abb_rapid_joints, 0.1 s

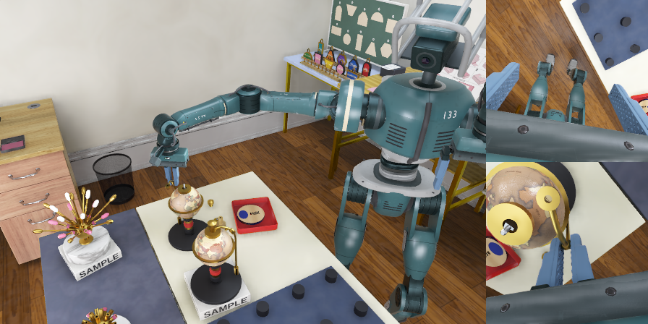R joints 28 90 -31 53 -88 88 -48, 295 -736 986, 0 0 -100, 18 -98 0, 11. L joints 133 10 -111 66 -47 98 -129, 479 44 1256, 0 0 -100, 0 -100 0, 110. Torso joints 430. Base. Camera 1189 -229 1723, -80 -24 -55, -28 96 -1
T_ROB_R: MoveAbsJ [28.1,90.3,-31.4,52.8,-87.6,87.7,-48.0], vmax, fine, tool0;
T_ROB_R: g_MoveTo 10.7;
T_ROB_L: MoveAbsJ [133.1,9.8,-111.4,65.8,-46.8,97.5,-129.3], vmax, fine, tool0;
T_ROB_L: g_MoveTo 110.0;
Set_torso [430.5];
Set_base [0.0,0.0,0.0];

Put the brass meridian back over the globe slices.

T_ROB_R: MoveAbsJ [27.9,90.8,-31.6,53.4,-87.1,87.6,-56.2], vmax, fine, tool0;
T_ROB_R: g_MoveTo 7.7;
